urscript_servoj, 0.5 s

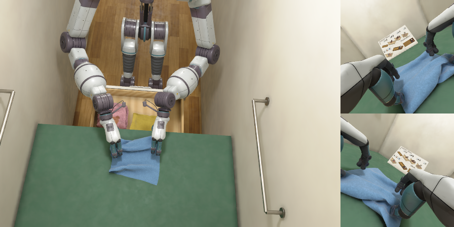R joints 16 24 -28 104 9 -43 23, 670 -95 835, 35 15 -93, 90 23 38, 46, tips 22 24 153, 30 91 155, 6 91 154. L joints 14 22 -31 108 -13 -53 45, 646 96 835, 38 -5 -93, -93 -1 -38, 48, tips 22 -23 153, 30 -91 155, 6 -92 154. Torso joints 569. Base. Camera 1249 18 2385, -46 9 -88, -2 99 11
servoj([0.2857, 0.4120, -0.4805, 1.8080, 0.1562, -0.7546, 0.4002]) # right
rq_move(156) # right
set_thumb([0.022, 0.024, 0.153]) # right
set_index([0.030, 0.091, 0.155]) # right
set_middle([0.006, 0.091, 0.154]) # right
servoj([0.2422, 0.3760, -0.5394, 1.8824, -0.2281, -0.9319, 0.7898]) # left
rq_move(152) # left
set_thumb([0.022, -0.023, 0.153]) # left
set_index([0.030, -0.091, 0.155]) # left
set_middle([0.006, -0.092, 0.154]) # left
set_torso([0.569])
set_base([0.000, 0.000, 0.0000])

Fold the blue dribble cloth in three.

servoj([0.3592, 0.4213, -0.4972, 1.8412, 0.2084, -0.9338, 0.4170]) # right
rq_move(155) # right
set_thumb([0.021, 0.024, 0.153]) # right
set_index([0.030, 0.090, 0.155]) # right
servoj([0.3267, 0.3973, -0.5442, 1.9073, -0.0590, -1.0731, 0.7083]) # left
rq_move(156) # left
set_thumb([0.021, -0.024, 0.153]) # left
set_index([0.030, -0.090, 0.155]) # left
set_middle([0.006, -0.091, 0.154]) # left
